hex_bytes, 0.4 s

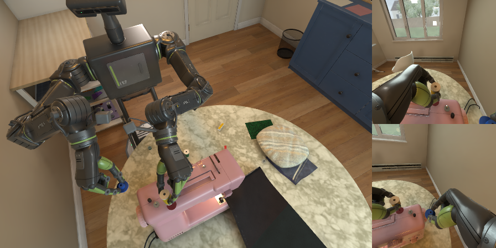R -205 494 152, 45 89 -10, -21 0 -98, 3, tips 15 34 125, 15 61 126, 7 44 65, -10 42 57, -22 42 52. L -77 510 128, -29 78 -56, -72 21 66, 11, tips 14 -29 124, 15 -65 125, 6 -45 63, -10 -43 56, -22 -42 51. Base. Camera 884, -4 82 57, 100 5 0

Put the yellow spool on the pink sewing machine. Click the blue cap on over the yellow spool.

800800800800800800FFF8008008008008008008008008008008008008008008007E97BE816800800800FFF800800800800800800800800800800800800800800800800800800
